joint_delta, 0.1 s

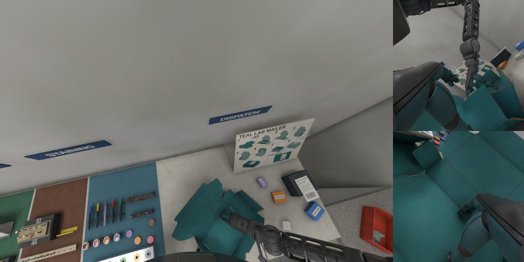R joints -15 70 -72 121 -32 -17 46, 73 -191 15, -1 0 -100, 41 91 0, 88, tips 14 -6 125, 23 100 125, 8 96 123, -10 41 65. L joints -36 17 -90 76 -128 -80 103, -90 -77 105, 69 -24 -68, -54 46 -71, 96, tips 17 12 122, 23 -104 125, 6 -104 126, -10 -40 66. Torso joints 569. Base. Head 0 66. Camera 219 0 860, 41 0 -91, 0 -100 0

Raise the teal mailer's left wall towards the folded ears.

R517494485490527489482501t501501500i500500500m499503502r500500500 L529530490568511565510499t500494501m500500500r500500500 T499 B500500500
